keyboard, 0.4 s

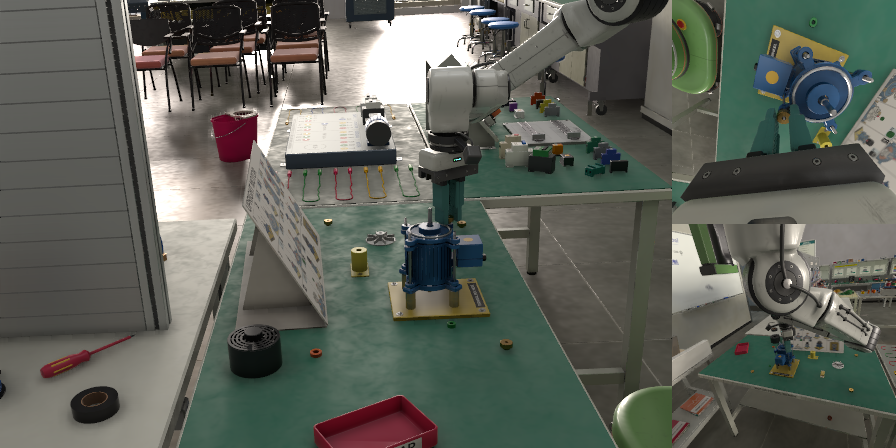R 177 481 1281, 0 100 -1, -87 0 -49, 19. Base. Camera 1369, -2 36 93, 100 5 0

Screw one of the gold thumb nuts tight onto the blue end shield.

> z15
